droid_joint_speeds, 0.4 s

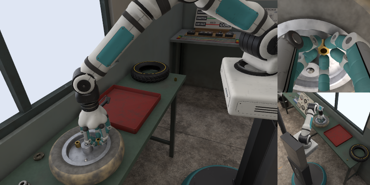R joints -28 51 83 0 47 -88, 609 287 94, 0 0 -100, -44 90 0, 21, tips 0 -19 147, 16 -5 146, 11 15 146, -10 15 147, -18 -6 146. Torso joints 755. Base. Camera 289 758 611, 26 -82 -51, -96 -26 -6

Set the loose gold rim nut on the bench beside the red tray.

[0.00, 0.00, 0.00, 0.00, 0.00, 0.00, 0.90, 0.000, 0.009, 0.002, 0.003, -0.002, 0.000, -0.005, -0.008, 0.000, 0.007, -0.009, 0.000, 0.008, 0.003, 0.000, 0.000, 0.000, 0.000, 0.000]
